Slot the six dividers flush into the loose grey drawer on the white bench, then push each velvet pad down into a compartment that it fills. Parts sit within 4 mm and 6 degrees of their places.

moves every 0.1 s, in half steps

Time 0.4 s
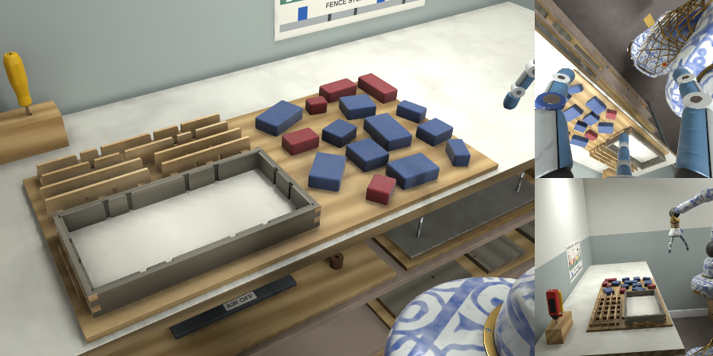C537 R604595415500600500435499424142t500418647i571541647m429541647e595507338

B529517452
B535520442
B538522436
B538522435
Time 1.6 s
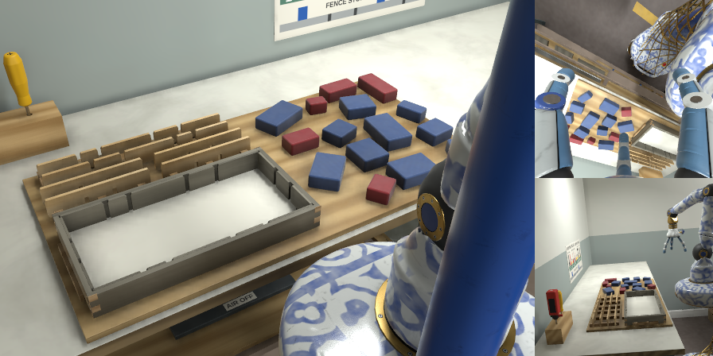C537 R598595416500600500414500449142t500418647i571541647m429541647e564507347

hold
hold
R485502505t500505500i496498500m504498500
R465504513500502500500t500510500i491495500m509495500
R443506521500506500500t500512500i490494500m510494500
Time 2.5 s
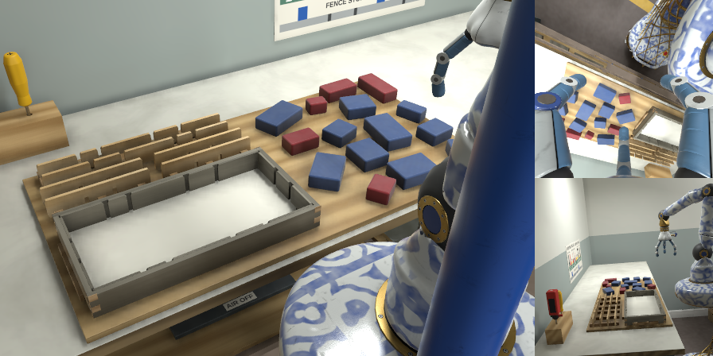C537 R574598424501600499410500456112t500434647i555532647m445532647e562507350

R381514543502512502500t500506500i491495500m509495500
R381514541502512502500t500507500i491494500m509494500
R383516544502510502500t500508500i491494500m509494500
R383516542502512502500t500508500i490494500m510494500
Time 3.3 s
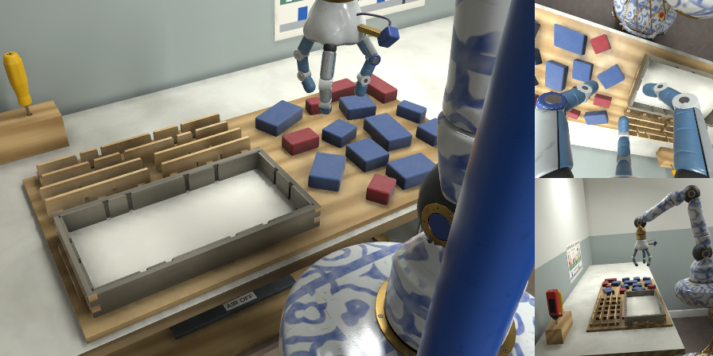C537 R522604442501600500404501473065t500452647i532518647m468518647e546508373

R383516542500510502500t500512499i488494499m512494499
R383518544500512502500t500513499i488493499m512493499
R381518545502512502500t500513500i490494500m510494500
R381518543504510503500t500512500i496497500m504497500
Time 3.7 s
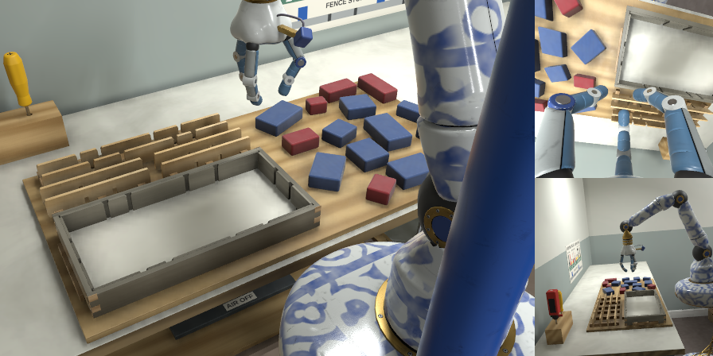C537 R496608451501600499402501481035t500468646i519511647m481511647e531514386

R383522542502510502500t500511500i497498500m503498500
R385526542502512502500t500502499i496498498m504498498
R385528544502512502500t500509496i484491492m516491492
R387532543502512502500t500504500i499500500m501500500
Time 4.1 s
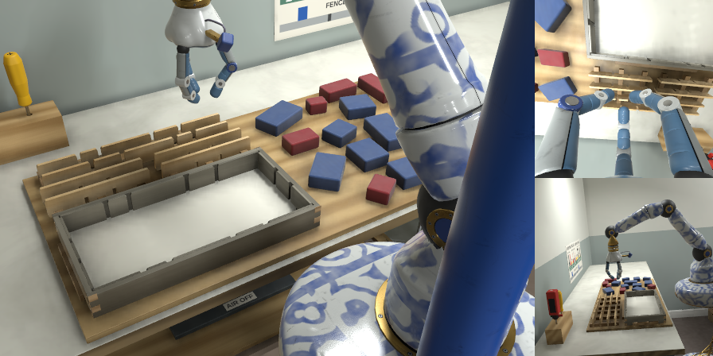C537 R473612458501600499401501489023t500476646i515509646m485509646e515527397

R389540543502510502500t500502501i503502502m497502502
R394548540504508503500t500500502
R403556536504508503500t500504499i496497498m504497498
R425560528t500512494i484491490m516491490
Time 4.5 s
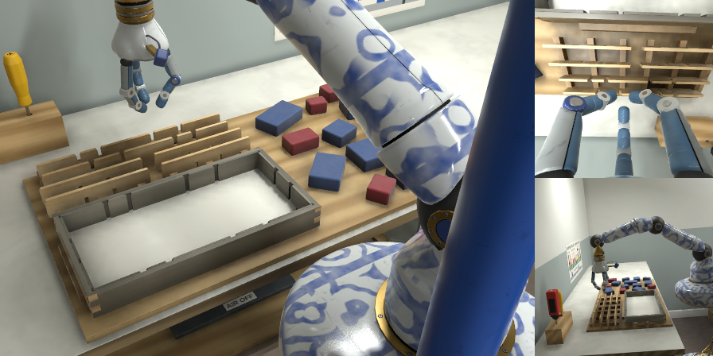C537 R447623467501600499400501497018t500481646i514508646m486508646e500548408

R449560520502502502500t500501501i502501501m498501501
R473548513t500497502
R490534508
R497516504
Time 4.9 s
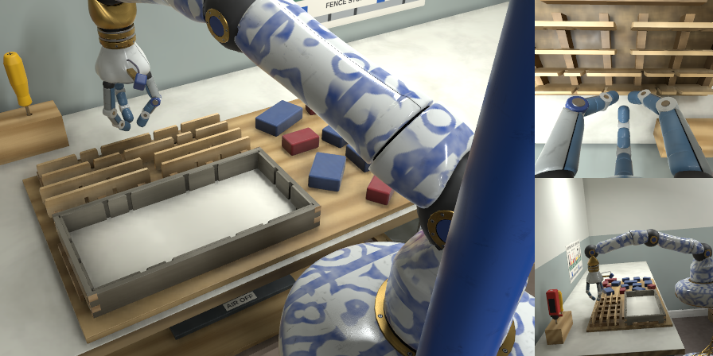C537 R439634470500600499400500498018t500482646i514508646m486508646e495561412

R500504502
hold
hold
hold
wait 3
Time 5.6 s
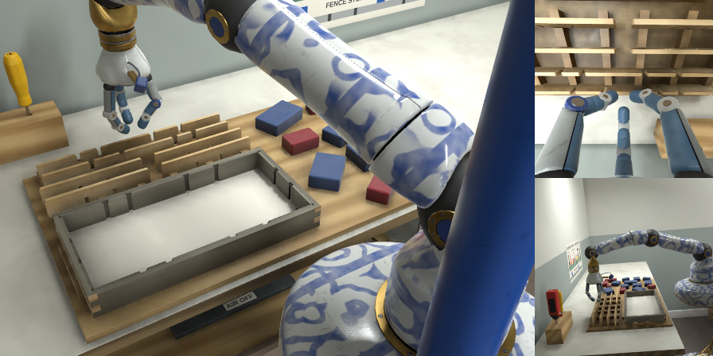C537 R439634470500600500400500498020t500482646i516509647m484509647e495561412

R500498502
hold
hold
hold
R502510498500502498500
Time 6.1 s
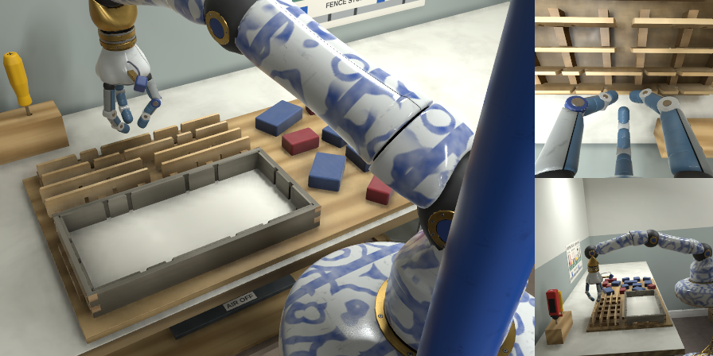C537 R439634470500600500400500498020t500482646i516509647m484509647e495562412

R505518497
R504526499
R502530500500502500500
R500532500
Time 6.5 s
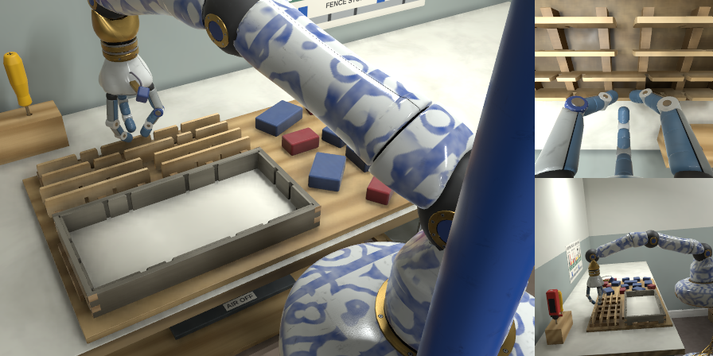C537 R440640470501600500400501500020t500482646i516509647m484509647e495563412

R500528500t500502500i497498500m503499500
R500520500t500504500i495497500m505497500
R500512500
Rt500504500i495497499m505497499
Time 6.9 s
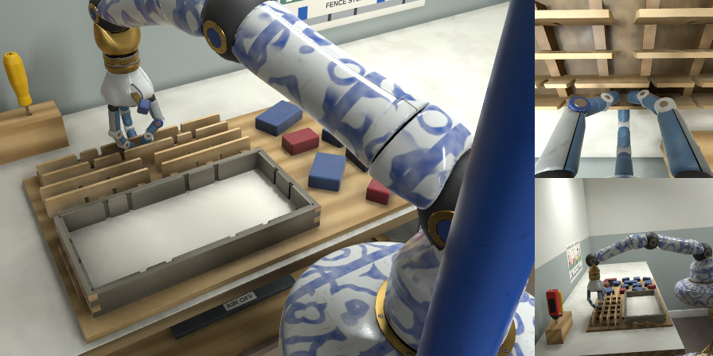C537 R440645470501600500400501500013t500485646i512507647m488507647e494565413

Rt500504500i495497499m505497499
Rt500504500m501500499
Rt500499500i495498500
Ri495498500
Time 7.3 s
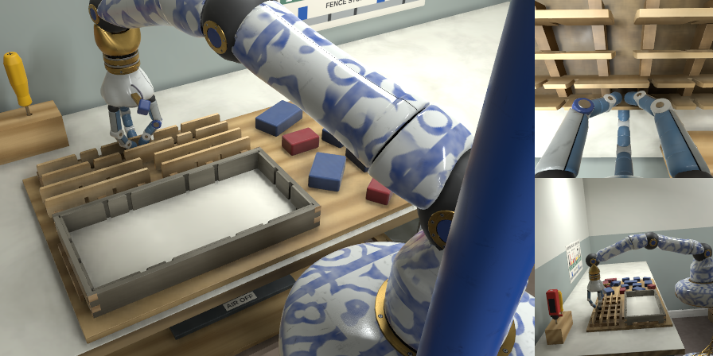C537 R440645470501600500400501500008t500488647i509504647m488507647e494565413

Rt500498500i495498500
Rt500507497i492497495m508495496
Rt500518491i480490484m521488486
R500498500t500526484i470484472m532482474
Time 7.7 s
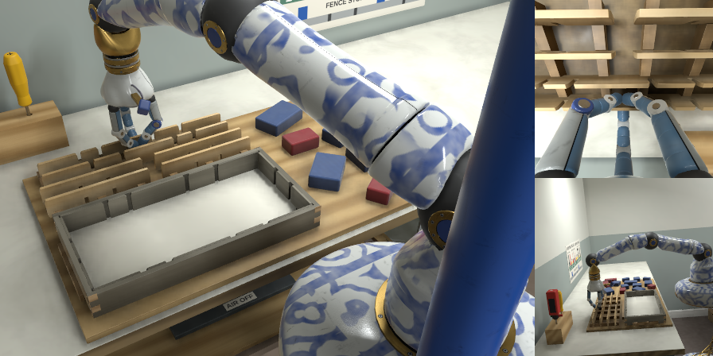C537 R440645470501600500400501500003t500491645i506501646m488506646e494565413

R500486500t500524483i470484471m534482471
R500470500t500523484m533482472
R502452500m532482473
R503438496t500522485
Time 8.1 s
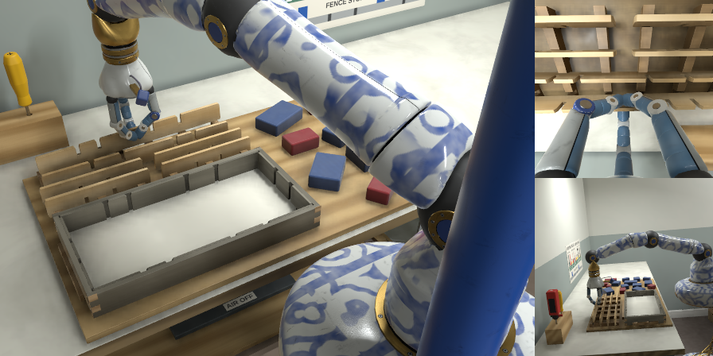C537 R440639470501600500400501500000t500493644i505501645m489505646e495563412

R517440469e509428465
R535454436
R550472414
R556490405i470485472
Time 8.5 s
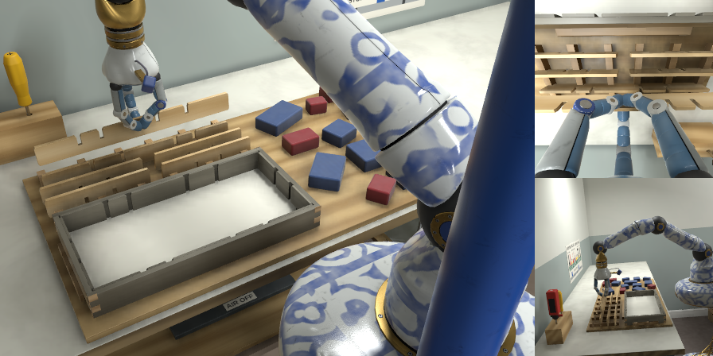C537 R445629461500600500400500500000t500493644i505501645m489505646e499542401

R557496401
R557498399
R554500403
R551500410
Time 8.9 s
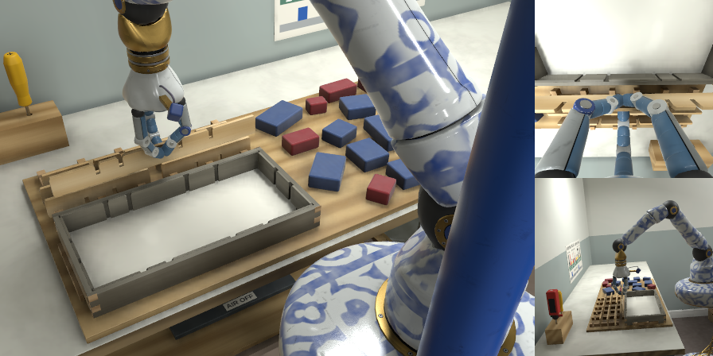C537 R459629437500600501400500500000t500493644i505501645m489505646e509525388

R544504425
R535508440
R522512460
R513514476
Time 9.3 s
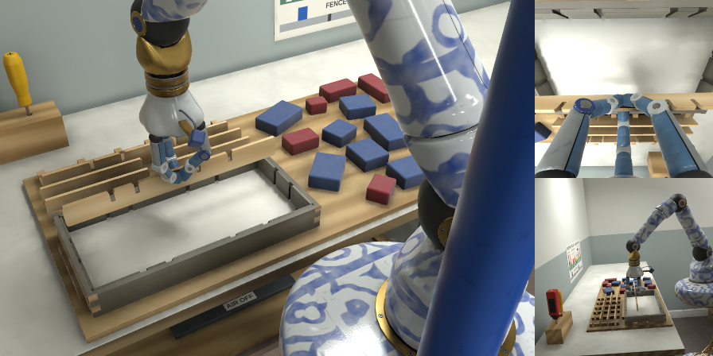C537 R468631423500600500400500500000t500493644i505501645m489505646e515518381

R506510491
hold
hold
R500502498502500502500
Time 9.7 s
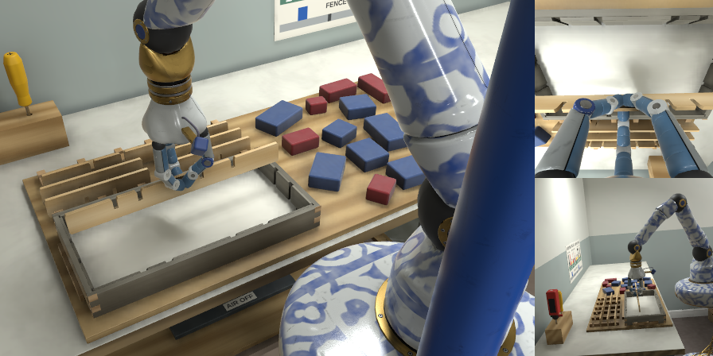C537 R468632422500600500400500500000t500493644i505501645m489505646e515518381

R498508498503502505500
R498514498
R500520500
R500518500
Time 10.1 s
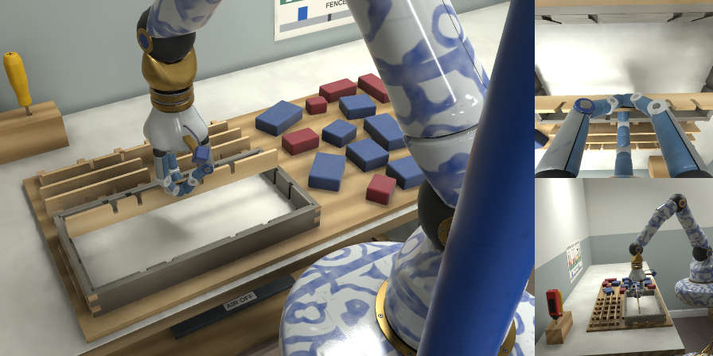C537 R468635422498600501400498501000t500493644i505501645m489505646e515519381

R500514500
R500514500502500500500
R500514500
R500510500
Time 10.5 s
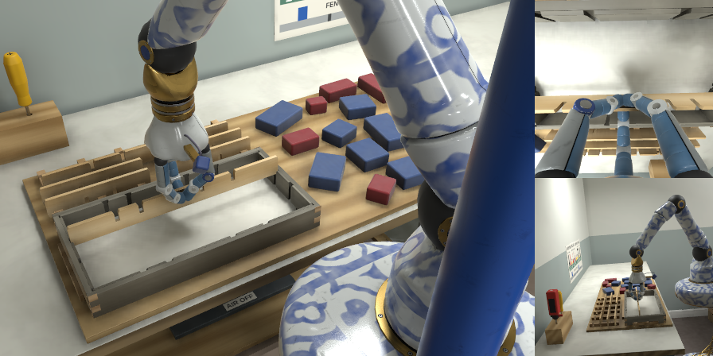C537 R468638422498600502400498501000t500493644i505501645m489505646e513520382

hold
hold
hold
R500502500
R500506500
